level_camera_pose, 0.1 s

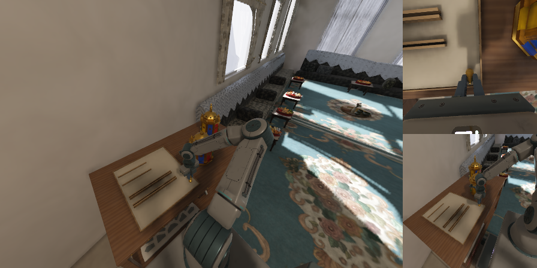R -61 729 501, 0 100 0, 73 0 68, 13. Base. Camera 795, 1 61 79, 100 -1 0
R485682375500600500573500568013 B500500500

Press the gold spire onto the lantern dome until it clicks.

R485673376500600500573500568000
